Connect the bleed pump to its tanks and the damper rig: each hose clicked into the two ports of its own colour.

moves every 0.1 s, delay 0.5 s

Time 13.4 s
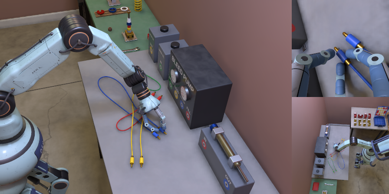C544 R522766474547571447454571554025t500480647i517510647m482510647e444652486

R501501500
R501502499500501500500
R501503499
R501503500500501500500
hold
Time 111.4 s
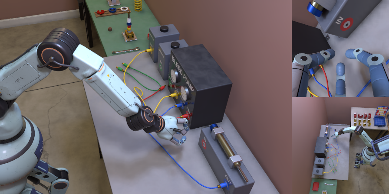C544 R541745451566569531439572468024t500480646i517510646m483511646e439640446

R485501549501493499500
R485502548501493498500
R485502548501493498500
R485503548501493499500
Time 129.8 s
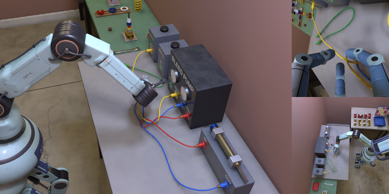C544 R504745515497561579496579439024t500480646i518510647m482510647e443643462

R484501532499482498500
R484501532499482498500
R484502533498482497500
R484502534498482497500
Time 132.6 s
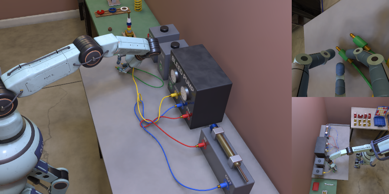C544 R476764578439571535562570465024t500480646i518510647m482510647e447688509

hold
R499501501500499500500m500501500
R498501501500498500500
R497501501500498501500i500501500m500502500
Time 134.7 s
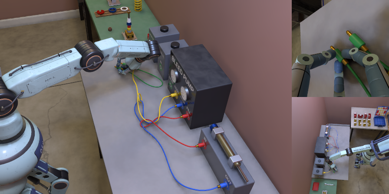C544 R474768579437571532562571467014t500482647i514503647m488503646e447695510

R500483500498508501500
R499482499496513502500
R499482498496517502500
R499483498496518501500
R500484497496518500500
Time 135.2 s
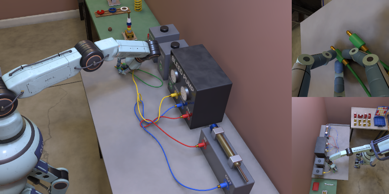C544 R474767579437571532562571466014t500483646i514504647m487504646e447694510

R501485497496519500500
R503486496496519500500
R504487496496519500500
R505490495496519499500
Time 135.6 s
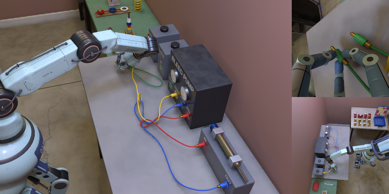C544 R475760579442571540553570453014t500483646i514504647m487504646e446679507

R506492494497518499500
R507494493497518500500
R508495492497519500500
R508496492497519499500
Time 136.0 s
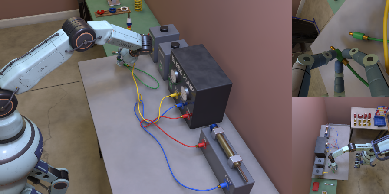C544 R476754578455574550537567436014t500483646i514504647m487504646e442662503

R507497492497519499500
R507499493497518499500
R508500493497519499500
R509500493497519499500
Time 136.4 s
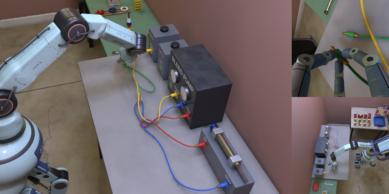C544 R479750575470577557518563425014t500483646i514504647m487504646e438651498

R508500493498519499500
R508500493498519498500
R508501493498519498500
R509501493498519498500
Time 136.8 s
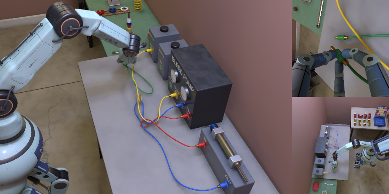C544 R483749572488579560496560420014t500483646i514504647m487504646e434644495

R510502493499519498500
R510501493499519497500
R510502494499519497500
R510502495500519497500
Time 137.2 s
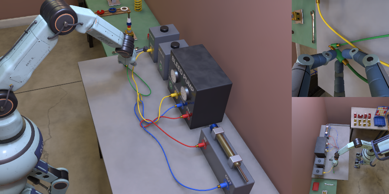C544 R487749569506581558475557422014t500483646i514504647m487504646e430639493

R511503494500519497500
R512504495500518496500
R513504497500518496500
R513505498501519495500
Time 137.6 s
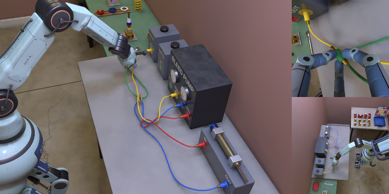C544 R492749566525582552455557431014t500483646i514504647m487504646e427636493

R514506499501519495500
R516507502502518494500
R516508504502517494500
R516508505502515494500
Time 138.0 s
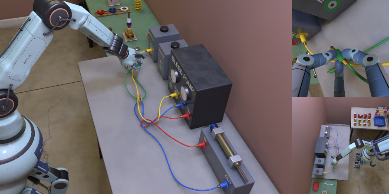C544 R497750563542580543441560446014t500483646i514504647m487504646e425636496

R516508505502512495500
R514506505502507496500
R511505504501503498500
R506503502
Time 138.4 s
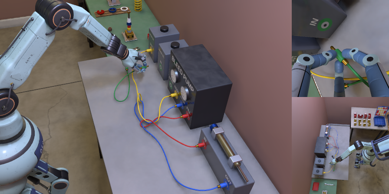C544 R504753562558576530433566465014t500483646i514504647m487504646e426640501

hold
hold
hold
Rt500499501i482494490m518493490
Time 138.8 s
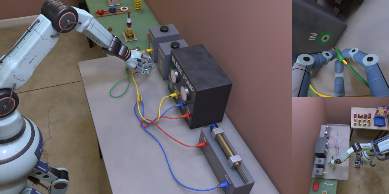C544 R511756564568570521433571479014t500483646i514504647m487504646e428647506

Rt500498501i480494489m519493489
hold
Rm519495490
Rt500501499i481496490m519496490
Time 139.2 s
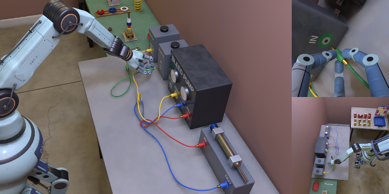C544 R512757565569570521433572479014t500483646i514504647m487504646e429648507

Rt500502498
hold
hold
hold
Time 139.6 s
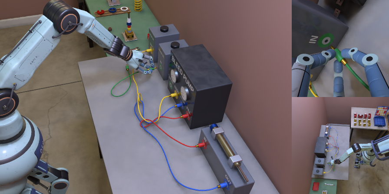C544 R512757565569570521433572479014t500481647i513502646m487502646e429648507

R505500501499499503500
R510500503498498506500
R512499504498497506500
R510499504499498504500
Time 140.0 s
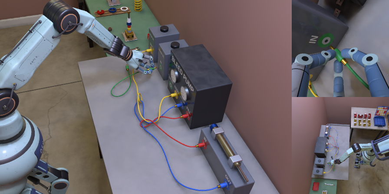C544 R512757565568570521433572479014t500482646i514502646m488502646e429648507

R508499503500499502500
R507499502
R507499502
R507499503499500499500
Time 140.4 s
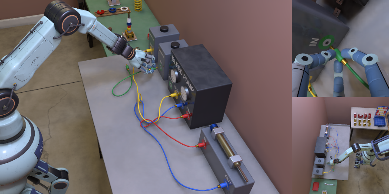C544 R515757565564574521430567476014t500482646i514502646m488502646e430649507

R507499504493500497500
R507500505486500495500t500500501
R506501505483500494500t500500502
R503500504483500495500
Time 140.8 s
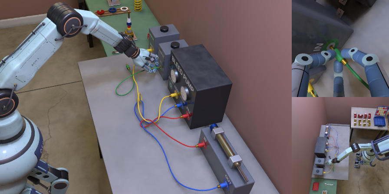C544 R518757566562576521428565475014t500482646i514502646m487502646e432651506

R503500502489500497500t500501501i481494489
R503500501497500498500i481493489
R504500499507500501500t500501499
R505500498514500504500
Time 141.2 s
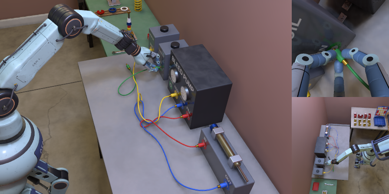C544 R520757567565575511431564466013t500483646i514503646m488503646e432654509

R505500498517500505500
R505500498517500505500
R504500500511500503500t500499500
hold
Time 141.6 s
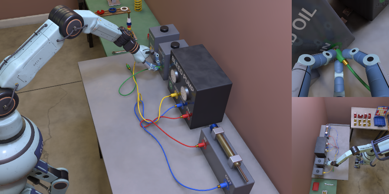C544 R520757568567574503433562459013t500483647i514504646m488503646e431657513

R503500501t500498500
Rt500499500m519493489
Ri486495493m515495492
R502500501t500501500i495498498m505498498
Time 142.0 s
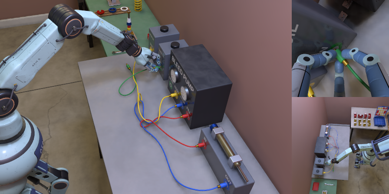C544 R520757567562576520429565474013t500483647i513503646m487504646e432653508

R501500500t500499500i501501500m499500500
R500501500t500497500i503502500m498501500
R499501500t500498500m498502500
R498501500
R497500499
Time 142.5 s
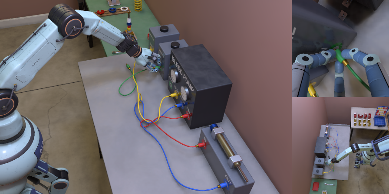C544 R520757567562576521428565475015t500482647i513503646m487505646e433653507

R494501497501502497500i501502500m498502500
R492502497502503493500i501503500m498502500
R492501498502502493500i501503501m498502500
R495500499502502495500i501503501m499502500
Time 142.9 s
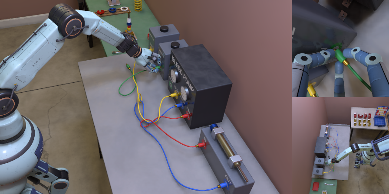C544 R520757567562576521429566475020t500480647i516505646m485506647e433652507

R498500500
Ri500501500
Ri500501500
hold
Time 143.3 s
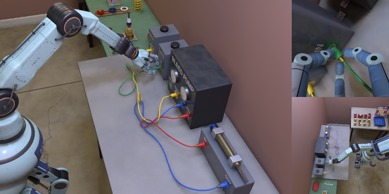C544 R518757566567571521432570478023t500480647i517507646m483508647e431651507

Rt500499500i491495500m509495500
Ri483490495m517491495
hold
hold
R500500500i493497496
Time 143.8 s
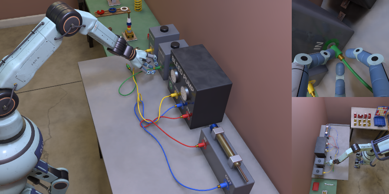C544 R517757566570569521434573480025t500480647i518510647m482510647e430651508

hold
hold
hold
hold
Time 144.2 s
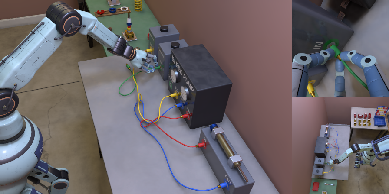C544 R517757566570569521434573480010t500479647i508503645m492503645e430651508

hold
R503499501
R506499502
R508500502500500499500i492497495
R509500502i486493491
R510500503i480489487m512492493
R511501503i479486484m517488488
R513501503i479484483m521485484
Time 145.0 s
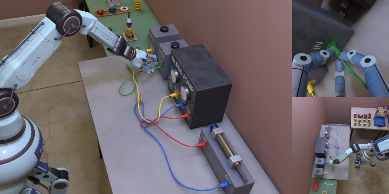C544 R517757566570569521434573480009t500479647i508503645m492503645e431651508

R514500504i480482482m521484483
R514500504i480482481m521484481
R514498504m521484481
hold
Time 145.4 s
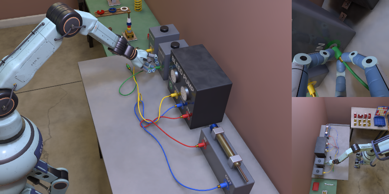C544 R518757567570569521434573480011t500479647i507507645m492506645e431652508

hold
R509497502t500501500i509505503m489506503
R504497500i512507503m485508504
R499499498i514506504m484507504
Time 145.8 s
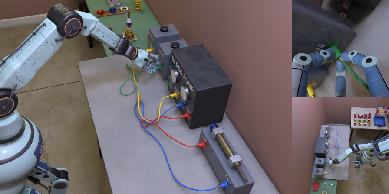C544 R519757567569569521434572480010t500479647i508505644m493504644e432653508

R492502497500499500500i511503502m489504502
R490496497500498500500i501500500m499500500
R491492497499496501500i497499499m503498499
R492488497498491502500
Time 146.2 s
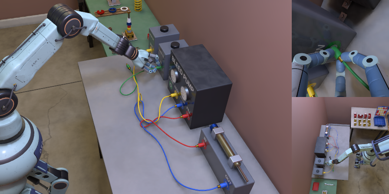C544 R519757567569569521434572480011t500479647i508506644m493506644e432653508

R490487496498486504500i498499500m503499500
R490486495498483504500
R490487495497482503500m501500500
R490489496497482503500
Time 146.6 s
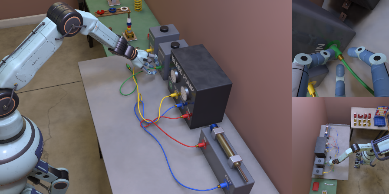C544 R518756566570568522435573479031t500480647i521512647m478512647e431651507

R490490498498481504500
R491492498498482503500
R492493498499484501500
R491495499500484501500
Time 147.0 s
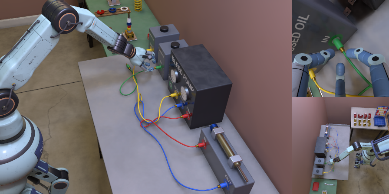C544 R513751565562572532437569465025t500480647i518510647m482510647e429644502

R490496500500482502500
R490497501500481501500
R490498501500481501500
R489499502500481501500
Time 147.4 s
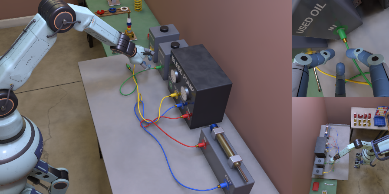C544 R509747564548576544446565447025t500480647i518510647m483510647e428639496

R489500503500481501500
R490501504501481501500
R490503503501481501500
R491504503502481500500
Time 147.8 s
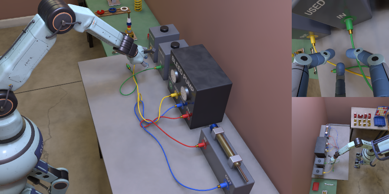C544 R504745565534577554461564434025t500480647i518510647m483510647e429638492

R491504504502481500500
R491505505502481500500
R491507505503481500500
R492509504503481500500
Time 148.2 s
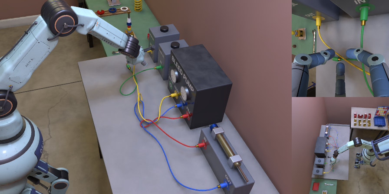C544 R499745566516577562480564426025t500480647i518510647m483510647e432640491

R494511504503482500500
R496513505504483500500
R498514504504485500500
R499513503502490500500
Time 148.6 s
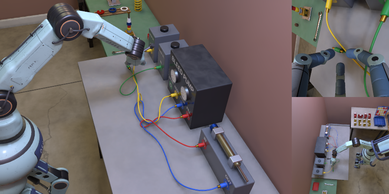C544 R494747568497576565502566424025t500480647i518510647m483510647e436644491

R500512503501495500500
R499509503
R499504501500500501500
R500500500
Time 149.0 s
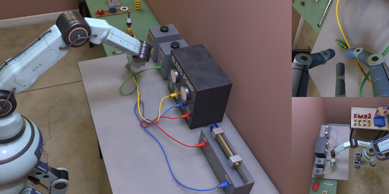C544 R491751570479572566522569431025t500480647i518510647m483510647e442653493

R501500500500500500500
hold
R499501503
R497503507
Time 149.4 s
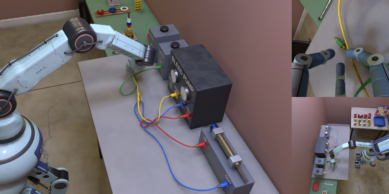C544 R490756571473571565528571435025t500480647i518510647m483510647e445660495

R494506513500501500500
R491509521500502500500
R490513523
R492516519500501500500
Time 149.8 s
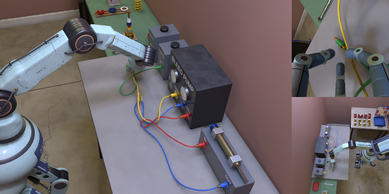C544 R490756571472571565528571435025t500480647i518510647m483510647e445661495

R494517512500501500500
R497516507
R499513503
R500510501
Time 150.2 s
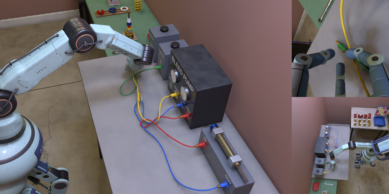C544 R488759577473571565527571435025t500480647i518510647m483510647e444662498

R500506500i499502500
Ri500504501
Ri500505501
Ri500506502
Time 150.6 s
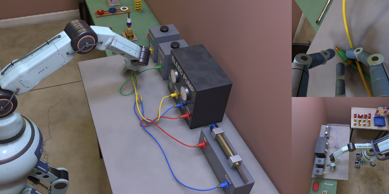C544 R485766583474571565526571434025t500480647i518510647m483510647e444667502

Ri500507502
R499500501i501508502
R499494502i501509502m500502501
R499490503500501501500i501509502m500501500
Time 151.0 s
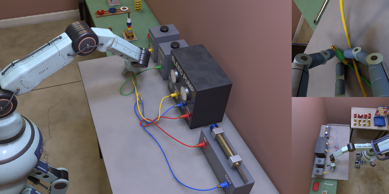C544 R485768583474571566527571434023t500480647i517506645m483509646e445668503

R498488503
R498491505500500500500
R498496507i500498500
R498502506i500495499
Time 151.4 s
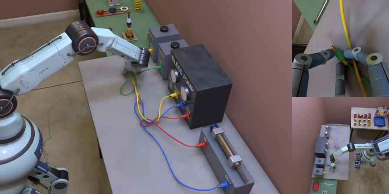C544 R485768583474571566527571434023t500480647i517507646m483510646e445668503

R499507502
R501509498
R502509496
R501508496
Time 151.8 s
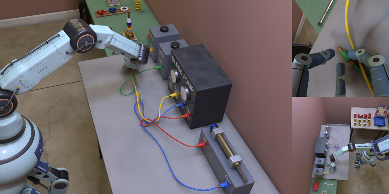C544 R485763584474571566526571434027t500480647i517515648m483511646e443665503

R501506497i499500500
R500504498
R500503499
hold
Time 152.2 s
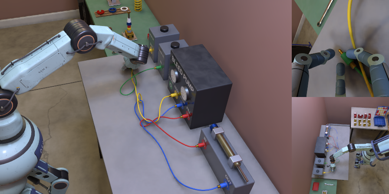C544 R484766586474571566526571434025t500480647i518511647m483511646e444667504

Ri498503500
Ri498504500
Rm499502501
R500502500499500502500i498505500
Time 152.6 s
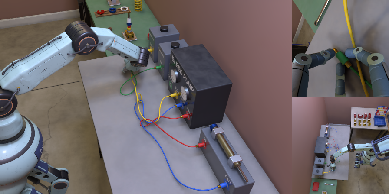C544 R485768584474571566526571434024t500480647i518508647m483510646e444668503

R500502500499501503500
R501503499499501503500i498506500m499502501
hold
R500502499499500501500i498507501m500503502
hold
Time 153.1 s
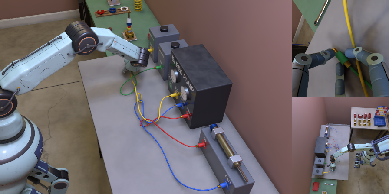C544 R485768584474571566526571434024t500480647i518508646m483509646e444668503

Ri498508501m500504501
R499503500
Rt500503500i485493497m503499500
Ri485493496m519490494
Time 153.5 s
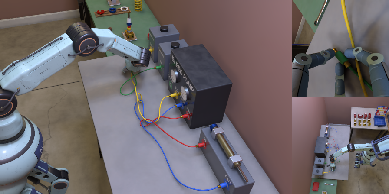C544 R485768584473570566523571434024t500480647i518507646m482509646e445670503

Rm518491494
R500501500i482495493
Ri477497491m514496495
hold
Ri480498491m516497493
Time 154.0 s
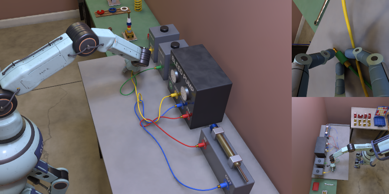C544 R485768584473571565523571433021t500480647i516507646m483509647e445670504

Ri482500492m519497492
Ri484501493
hold
hold
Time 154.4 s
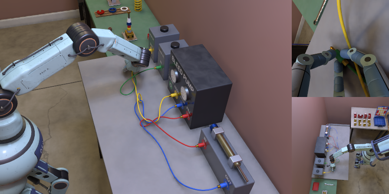C544 R485769584472571565523571433014t500482647i512500647m485503648e445670504

R500494500
R500485500500501499500
R499473498498506498500
R499466495496512498500
R502468490495515498500
